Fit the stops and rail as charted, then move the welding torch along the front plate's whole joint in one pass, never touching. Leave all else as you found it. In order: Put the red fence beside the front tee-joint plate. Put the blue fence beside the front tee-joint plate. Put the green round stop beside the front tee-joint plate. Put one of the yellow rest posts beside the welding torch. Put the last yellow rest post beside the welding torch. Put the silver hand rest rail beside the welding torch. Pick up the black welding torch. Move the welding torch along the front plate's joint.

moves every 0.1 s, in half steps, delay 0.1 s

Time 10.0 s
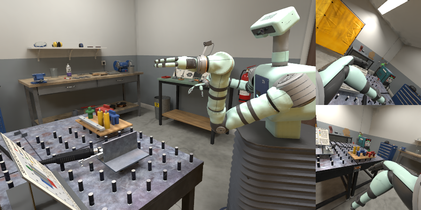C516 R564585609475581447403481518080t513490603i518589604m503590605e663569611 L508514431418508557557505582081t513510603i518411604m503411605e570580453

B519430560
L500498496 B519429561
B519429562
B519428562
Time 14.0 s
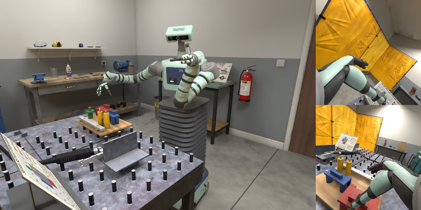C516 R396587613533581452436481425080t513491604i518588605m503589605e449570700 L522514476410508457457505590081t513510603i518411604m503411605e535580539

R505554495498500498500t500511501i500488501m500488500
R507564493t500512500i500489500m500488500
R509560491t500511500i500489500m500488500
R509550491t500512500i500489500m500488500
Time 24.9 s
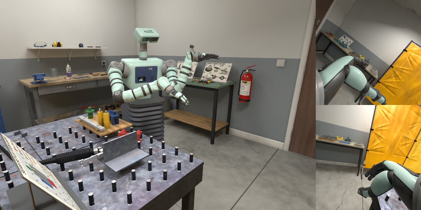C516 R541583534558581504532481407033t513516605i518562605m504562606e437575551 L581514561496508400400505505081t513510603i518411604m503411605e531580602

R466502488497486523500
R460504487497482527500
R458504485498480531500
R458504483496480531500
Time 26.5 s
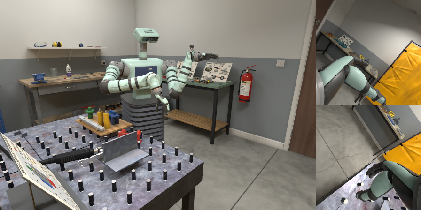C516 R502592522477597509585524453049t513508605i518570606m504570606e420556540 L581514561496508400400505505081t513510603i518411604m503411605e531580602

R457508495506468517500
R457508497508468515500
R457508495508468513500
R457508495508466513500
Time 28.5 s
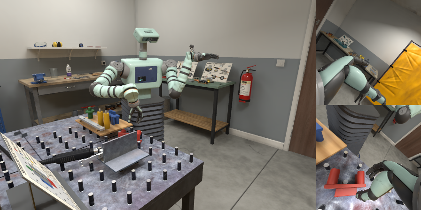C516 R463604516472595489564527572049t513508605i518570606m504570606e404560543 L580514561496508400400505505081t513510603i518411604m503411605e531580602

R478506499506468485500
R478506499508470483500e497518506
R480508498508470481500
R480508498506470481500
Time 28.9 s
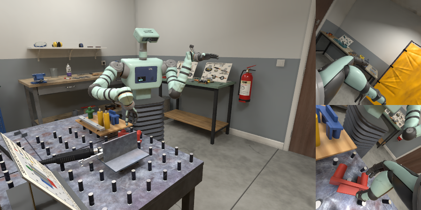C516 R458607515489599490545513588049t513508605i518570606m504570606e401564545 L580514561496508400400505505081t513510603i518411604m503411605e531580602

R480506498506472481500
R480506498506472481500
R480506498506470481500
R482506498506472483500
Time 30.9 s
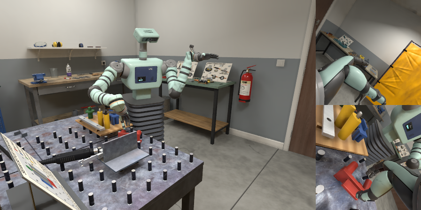C516 R452613514514599499514499599049t513508605i518570606m504570606e402569547 L580514561496508400400505505081t513510603i518411604m503411605e531580602

R508556501
R506546503
R504532503
R502516504
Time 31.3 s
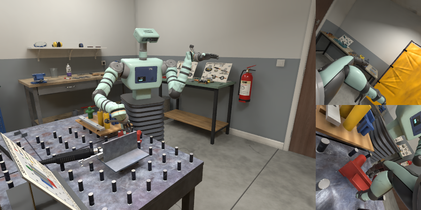C516 R454625513514599499514499599049t513508605i518570606m504570606e406575549 L580514561496508400400505505081t513510603i518411604m503411605e531580602

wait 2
R500496502
Rt500504500i500499500m500497500
Rt500506500i500497500m500495500
Rt500506500m500495500
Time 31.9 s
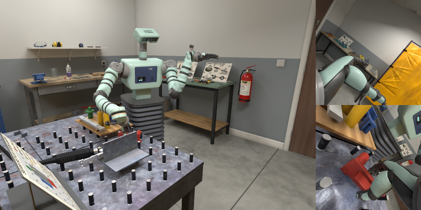C516 R454626513514599498514500599049t513508605i518570606m504570606e407575549 L580514561496508400400505505081t513510603i518411604m503411605e531580602

Rt500505500i500496500m500494500
Rt500504500i500495500m500494500
Rt500504500i500494500m500494500
Rt500504500i500494500m500494500
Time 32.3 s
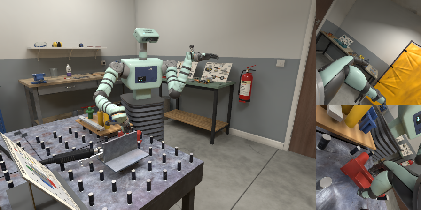C516 R454626513514599498514500599037t513515605i518566606m504563606e407575549 L580514561496508400400505505081t513510603i518411604m503411605e531580602

Rt500504500i500493500m500500499
Rt500500499
Rt500510498i499492498m500495498
Rt501520495i499486496m500490498
Rt502528491i499482494m500488497
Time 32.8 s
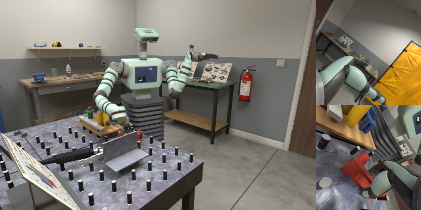C516 R454626513514599498514500599031t513517604i518560606m504561605e407575549 L580514561496508400400505505081t513510603i518411604m503411605e531580602

Rm500490497
Rt503528491i499482494m500490497
R500492502
R500474502
R502452500
R500436502
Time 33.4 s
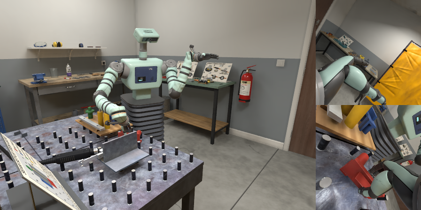C516 R454625513514599498514500599029t513518604i517559606m503560605e406574549 L580514560496508400400505505081t513510603i518411604m503411605e531580602

R500426504
R500430502
R500446502
R500466502
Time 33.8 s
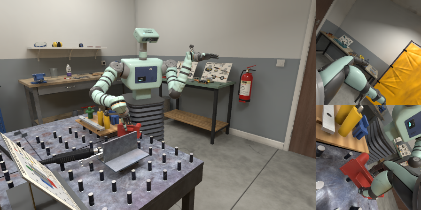C516 R454612513514599497514501599029t513518604i517559606m503560606e402567546 L580514561496508400400505505081t513510603i518411604m503411605e531580602

hold
hold
hold
R506488503492502503500
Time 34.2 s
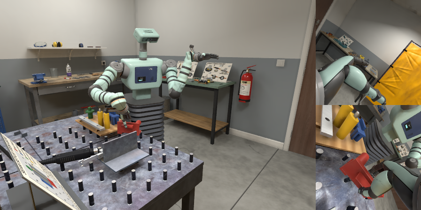C516 R454608513514599498514500599029t513518604i517559606m503560606e401565546 L580514560496508400400505505081t513510603i518411604m503411605e531580602

R515480504485504508500e508506501
R523474503479506511500e510504501
R529472503473508513500e510498497
R531472502469510514500e511496495
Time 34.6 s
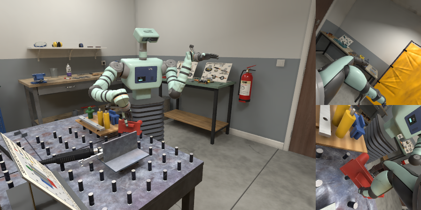C516 R457606512509599487516511598029t513518604i517559606m503560606e402566546 L580514560496508400400505505081t513510603i518411604m503411605e531580602

R530472500469510514500e513494494
R530474500469510514500e517492494
R528480501471510514500e521492493
R526482499469510514500
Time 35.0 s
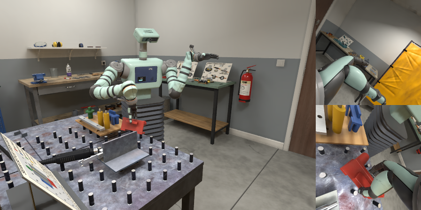C516 R463601511496593464521536591029t513518604i517560606m503560606e404565545 L580514560496508400400505505081t513510603i518411604m503411605e531580602

R526484499469510514500
R528488499469510514500
R526490497470510516500
R524494495470510516500t501527491m501489496
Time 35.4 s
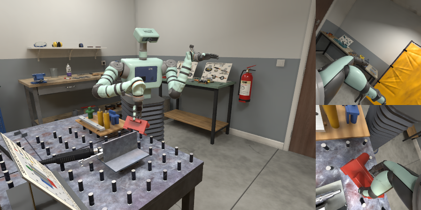C516 R469599509481579442523561576029t513518604i517560606m503560606e410563543 L580514561496508400400505505081t513510603i518411604m503411605e531580602

R524496495469510514500
R523500493467510514500
R523502493468510516500
R521504493470510516500
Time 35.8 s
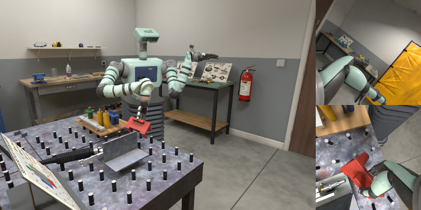C516 R473599506467560427520580557029t512519604i517560606m504561606e418563543 L580514561496508400400505505081t513510603i518411604m503411605e531580602

R521506491469510514500
R519510490467510514500
R519512490468508516500
R519516488470508516500
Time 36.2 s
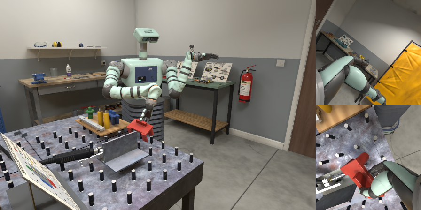C516 R478601502456538419514593535029t512519604i517560606m504561606e427564544 L580514561496508400400505505081t513510603i518411604m503411605e531580602

R517520488469510514500
R515520488469510514500
R514520486471508514500
R511516491477506511500
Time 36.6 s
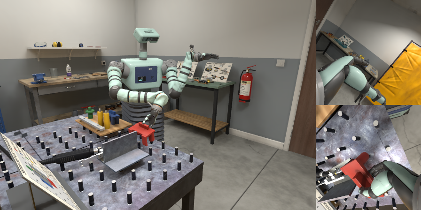C516 R481606499446513417505599513029t512519604i517560606m504561606e437567547 L581514561496508400400505505081t513510603i518411604m503411605e531580602

R505510495483504508500
R500502498491502505500
hold
hold
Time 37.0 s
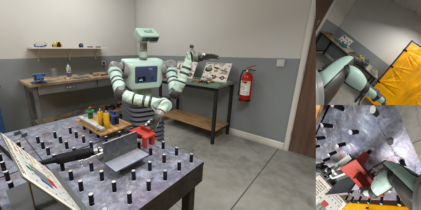C516 R482608497443502418500600502029t512519604i517560606m504561605e441568549 L581514561496508400400505505081t513510603i518411604m503411605e531580602

hold
hold
Rt503526491i500481494
R498494504
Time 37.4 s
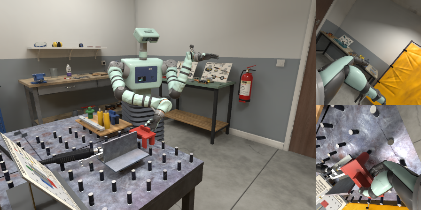C516 R482608497444502417500600503029t512519604i517560606m504561605e441568549 L581514561496508400400505505081t513510603i518411604m503411605e531580602

hold
hold
R496506500494500499500
R494516499490500499500
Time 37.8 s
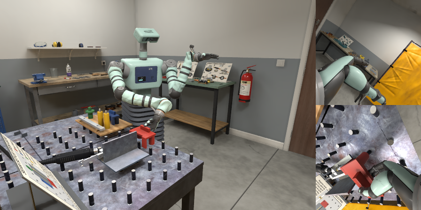C516 R482608497444502417500600502029t512519604i518560606m504561606e441569549 L581514561496508400400505505081t513510603i518411604m503411605e531580602

R494514499
R494508499
R496502500
R496498500
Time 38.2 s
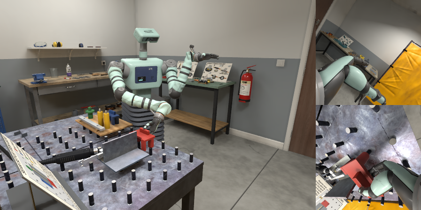C516 R481612496444499417501600499029t512519604i518560606m504561606e441570549 L581514561496508400400505505081t513510603i518411604m503411605e531580602

R496500500
R496504502
R498506502
R498504502
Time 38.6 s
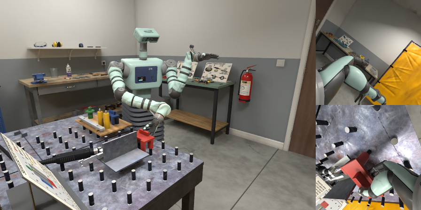C516 R481614496444499417501600499029t512519604i518560606m504561606e441570550 L581514561496508400400505505081t513510603i518411604m503411605e531580602

R500500504498500500500
R500496504
hold
hold
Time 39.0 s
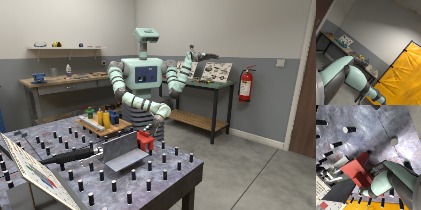C516 R481615495444499417500600498029t513519604i518560606m504561606e441571550 L581514561496508400400505505081t513510603i518411604m503411605e531580602

R498512502
R498528502
R498532504500498500500
R498528504
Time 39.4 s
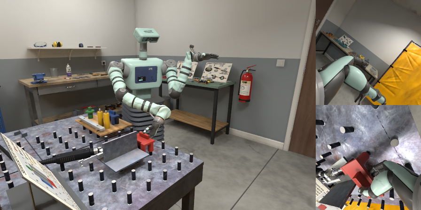C516 R481620495444499417500600498029t513519604i518560606m504561606e443572552 L581514561496508400400505505081t513510603i518411604m503411605e531580602

R498522504
R498514504
R498504502
R498498502t504526491m499488496
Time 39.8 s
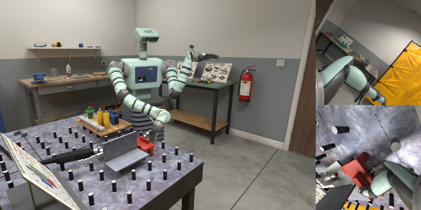C516 R481625495444499417501600498029t513519604i518560606m504561606e444574553 L581514561496508400400505505081t513510603i518411604m503411605e531580602

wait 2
Rt502514497i500490498m500494499
R500496504500500500500t500501500i500500501m501500500
Rt500499500i500501500m501501500
Rt500499500i500502500m501502500
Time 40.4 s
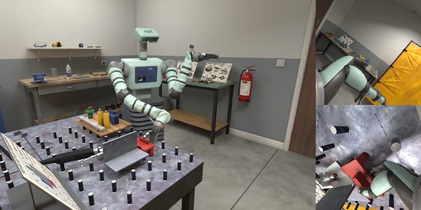C516 R481625495444499417500600499031t513518605i518561606m503561606e444574553 L581514561496508400400505505081t513510603i518411604m503411605e531580602

Rt500498499i500502499m500502499
R498496502t500498500i500502500m500502500
Rt500492500i500507500m500507500
Rt500494500i500505500m500505500
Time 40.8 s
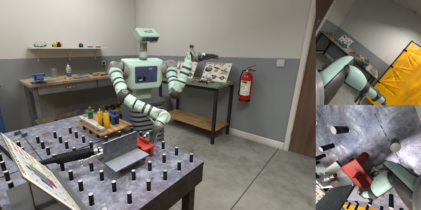C516 R481625495444499417500600499038t513514604i518565606m504565606e445574553 L581514561496508400400505505081t513510603i518411604m503411605e531580602

hold
hold
hold
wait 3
R505494511
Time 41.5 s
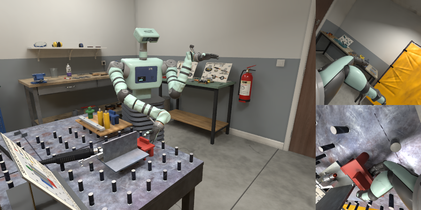C516 R481625495444499417500600499046t513510604i518568606m504569605e445574553 L581514561496508400400505505081t513510603i518411604m503411605e531580602

R515496526
R520488536
R521472538
R518450532
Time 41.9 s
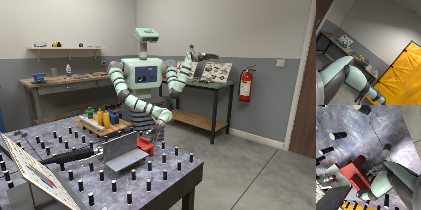C516 R485624501444499417500600499046t513510604i518569606m504569605e446575554 L581514561496508400400505505081t513510603i518411604m503411605e531580602

R511426521500500500500
R502420516505498493500
R492430515512494484500
R482446514517492478500
